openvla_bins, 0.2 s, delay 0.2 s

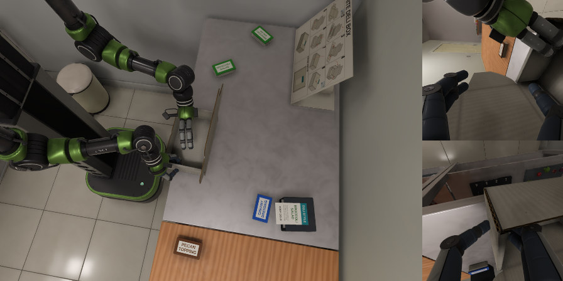R -139 109 1071, 42 20 88, 17 -98 14, 3, tips 0 -11 142, 12 10 145, -12 10 145. L -80 18 951, 8 99 -7, 4 6 100, 104, tips 0 71 141, 12 -50 147, -12 -50 146. Base. Camera 1084, -2 -34 -94

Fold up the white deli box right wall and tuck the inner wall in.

150 132 126 127 128 128 0 128 128 128 128 128 128 128 128 128 131 115 132 116 110 107 171 128 128 128 128 128 128 128 128 128 128 128 128
